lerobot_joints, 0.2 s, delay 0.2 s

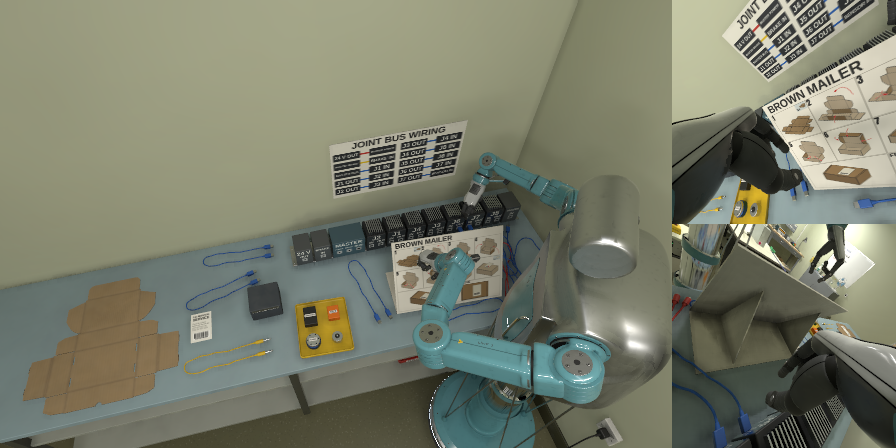R joints -2 50 16 70 89 -92 -94, 306 -497 179, -2 7 -100, 36 93 6, 14, tips 15 27 125, 15 67 126, 7 43 74. L joints 73 5 -96 100 36 -72 73, 385 -109 273, 0 0 -100, -85 52 0, 17, tips 15 -25 124, 15 -69 125, 7 -43 74. Torso joints 532. Base. Camera 332 698 1492, 27 -57 -78, -93 -37 -5
{"right_j1.pos": -1.9, "right_j2.pos": 49.9, "right_j3.pos": 15.8, "right_j4.pos": 70.3, "right_j5.pos": 88.7, "right_j6.pos": -91.6, "right_j7.pos": -94.2, "right_grip.pos": 14, "right_thumb_x.pos": 15.1, "right_thumb_y.pos": 26.5, "right_thumb_z.pos": 124.6, "right_index_x.pos": 15.2, "right_index_y.pos": 67.5, "right_index_z.pos": 125.6, "right_middle_x.pos": 6.6, "right_middle_y.pos": 43.4, "right_middle_z.pos": 73.8, "left_j1.pos": 73.3, "left_j2.pos": 4.8, "left_j3.pos": -96.4, "left_j4.pos": 100.5, "left_j5.pos": 36.1, "left_j6.pos": -72.2, "left_j7.pos": 73.2, "left_grip.pos": 17, "left_thumb_x.pos": 14.7, "left_thumb_y.pos": -24.6, "left_thumb_z.pos": 124.0, "left_index_x.pos": 14.8, "left_index_y.pos": -68.9, "left_index_z.pos": 125.4, "left_middle_x.pos": 6.5, "left_middle_y.pos": -43.5, "left_middle_z.pos": 74.0, "t1.pos": 532.0, "forward.pos": 0.0, "left.pos": 0.0, "turn_left.pos": 0.0}

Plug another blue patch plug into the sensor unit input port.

{"right_j1.pos": 5.1, "right_j2.pos": 51.9, "right_j3.pos": 6.8, "right_j4.pos": 59.6, "right_j5.pos": 86.9, "right_j6.pos": -99.4, "right_j7.pos": -108.3, "right_grip.pos": 14, "right_thumb_x.pos": 15.8, "right_thumb_y.pos": 26.2, "right_thumb_z.pos": 124.8, "right_index_x.pos": 15.0, "right_index_y.pos": 66.7, "right_index_z.pos": 125.6, "right_middle_x.pos": 6.5, "right_middle_y.pos": 43.5, "right_middle_z.pos": 74.0, "left_j1.pos": 73.3, "left_j2.pos": 4.8, "left_j3.pos": -96.4, "left_j4.pos": 100.5, "left_j5.pos": 36.1, "left_j6.pos": -72.2, "left_j7.pos": 73.2, "left_grip.pos": 17, "left_thumb_x.pos": 14.7, "left_thumb_y.pos": -24.3, "left_thumb_z.pos": 124.2, "left_index_x.pos": 14.7, "left_index_y.pos": -68.5, "left_index_z.pos": 125.4, "left_middle_x.pos": 6.5, "left_middle_y.pos": -43.7, "left_middle_z.pos": 74.1, "t1.pos": 532.0, "forward.pos": 0.0, "left.pos": 0.1, "turn_left.pos": 0.0}
